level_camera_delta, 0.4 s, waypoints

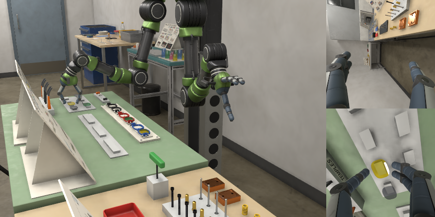R -499 516 1824, 0 100 1, 99 0 16, 50, tips 0 -34 145, 12 33 146, -12 33 147. L 242 343 1187, 23 31 -92, -8 95 30, 126, tips 0 75 145, 12 -74 147, -12 -74 147. Base. Camera 1429, -1 30 95, 100 2 0

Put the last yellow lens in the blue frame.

R500506500500500500495t500504500i500496500m500496500 L500500500i500500500m500500500 B500500500
